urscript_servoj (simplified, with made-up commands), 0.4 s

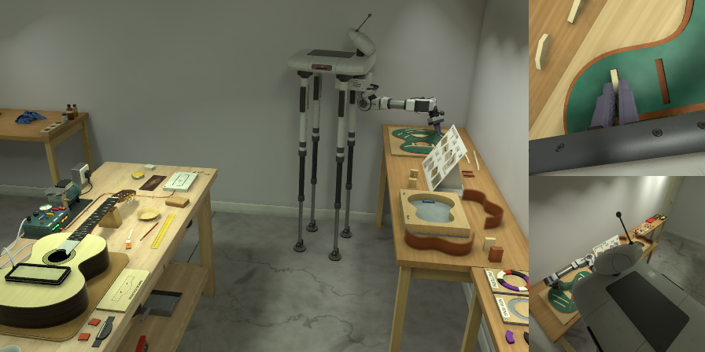R joints 17 96 -101 109 -110 93 125, 709 226 45, 38 -24 -89, -53 -85 0, 7. Torso joints 685. Base. Camera 846 -3214 1256, -35 83 -43, 92 38 -1
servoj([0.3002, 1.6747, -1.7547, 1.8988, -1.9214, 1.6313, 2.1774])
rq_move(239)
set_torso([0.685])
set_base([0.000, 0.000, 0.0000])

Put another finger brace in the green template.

servoj([0.2976, 1.6672, -1.7648, 1.8960, -1.9310, 1.6254, 2.1811])
rq_move(200)
set_base([0.000, 0.000, -0.0001])
